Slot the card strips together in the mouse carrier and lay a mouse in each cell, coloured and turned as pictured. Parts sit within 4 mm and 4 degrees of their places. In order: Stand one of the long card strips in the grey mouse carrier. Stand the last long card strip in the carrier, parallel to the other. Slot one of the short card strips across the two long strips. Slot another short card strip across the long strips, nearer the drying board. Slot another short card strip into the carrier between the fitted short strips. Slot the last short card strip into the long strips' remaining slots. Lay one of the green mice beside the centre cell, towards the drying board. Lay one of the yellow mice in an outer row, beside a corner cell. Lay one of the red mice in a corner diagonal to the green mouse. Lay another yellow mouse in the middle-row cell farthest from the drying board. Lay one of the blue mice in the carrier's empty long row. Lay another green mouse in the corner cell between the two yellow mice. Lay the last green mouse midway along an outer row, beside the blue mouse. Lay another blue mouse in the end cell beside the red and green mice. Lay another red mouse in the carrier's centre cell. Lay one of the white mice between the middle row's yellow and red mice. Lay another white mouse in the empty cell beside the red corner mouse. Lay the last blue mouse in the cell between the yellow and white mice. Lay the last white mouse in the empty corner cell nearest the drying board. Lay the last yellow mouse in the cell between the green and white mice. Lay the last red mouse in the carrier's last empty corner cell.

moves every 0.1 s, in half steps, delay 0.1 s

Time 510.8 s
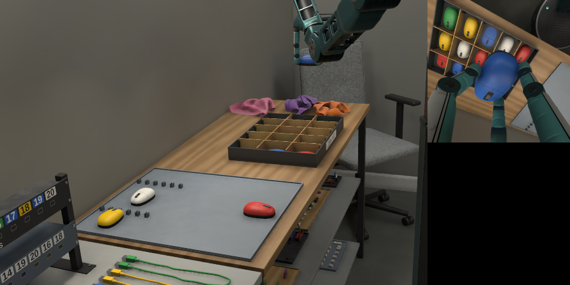C519 R578586726503600504453505412064t500462661i536521664m464521664e578566654

R524466541506494498500
R518474530504494499500
R509486516
R504494505502500499500
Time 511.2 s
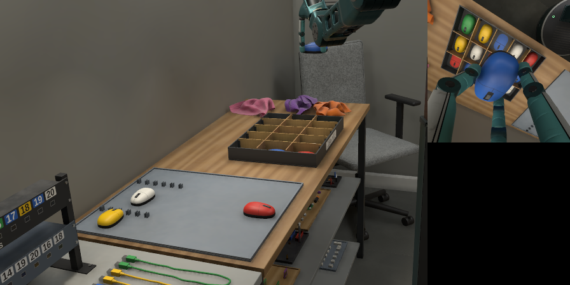C519 R583579736503600507458508410064t500462661i536521664m464521664e582557660

hold
hold
hold
hold
